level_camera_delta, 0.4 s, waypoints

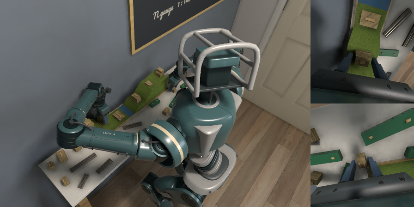R 148 1008 1022, -15 98 13, -65 0 -76, 39. L -245 937 715, 0 100 0, 74 0 -67, 56. Base. Camera 1034, 3 75 66, 100 -3 0

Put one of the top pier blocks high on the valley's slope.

R501503501500500500461 L498465497500502500500 B500500500
